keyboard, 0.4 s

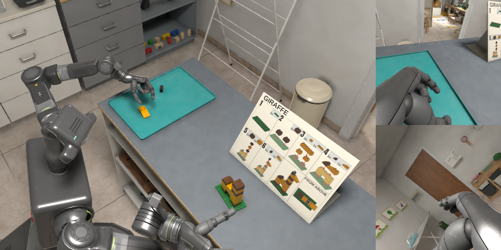R 120 750 336, 97 -6 25, 24 -11 -96, 96, tips 15 -12 123, 21 106 124, 4 106 125, -13 107 122, -28 104 102. L -181 1059 1095, 35 73 -59, -86 0 -51, 29, tips 15 -16 124, 15 -77 126, 6 -43 74, -10 -41 66, -21 -39 59. Base. Camera 1174, 0 75 66, 100 0 0

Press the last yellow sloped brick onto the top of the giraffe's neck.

L> a33 f46 w41 x1
